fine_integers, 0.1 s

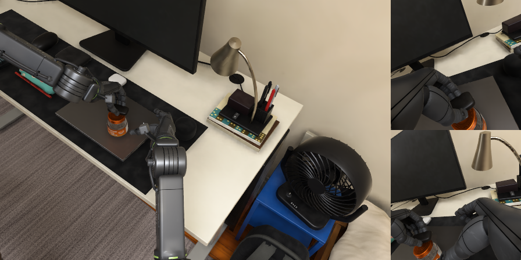R 563 -45 153, 5 86 -50, 100 -5 0, 80, tips 13 -7 104, 18 85 106, 3 85 105, -10 86 102, -24 83 88. L 579 69 115, 12 -22 -97, -94 -33 -4, 22, tips 12 -22 105, 18 -56 105, 4 -57 106, -11 -57 102, -23 -52 91. Camera 133 -419 824, 56 30 -77, 57 -81 11
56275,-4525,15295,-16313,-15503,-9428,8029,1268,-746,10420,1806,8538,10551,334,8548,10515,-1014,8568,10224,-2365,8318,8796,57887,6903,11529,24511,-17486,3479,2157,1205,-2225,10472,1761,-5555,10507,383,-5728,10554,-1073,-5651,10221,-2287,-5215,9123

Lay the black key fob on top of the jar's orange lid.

56285,-4540,15311,-16321,-15505,-9427,8060,1273,-746,10438,1795,8497,10596,331,8593,10559,-1009,8578,10223,-2362,8334,8789,57374,7007,11305,24498,-17475,3376,657,1206,-3480,10120,1749,-5012,10373,376,-5175,10368,-1060,-5466,10174,-2288,-5209,9125
